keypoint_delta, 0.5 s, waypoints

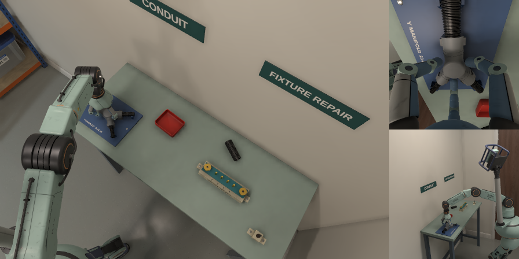R -332 1028 544, 2 100 -4, 93 -1 37, 50, tips 0 -33 146, 28 16 146, -29 17 145. Base. Camera 1079, 4 91 42, 100 -5 0

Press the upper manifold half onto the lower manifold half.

R485448506486500495515500506t500492501i508505501m494504500 B500500500
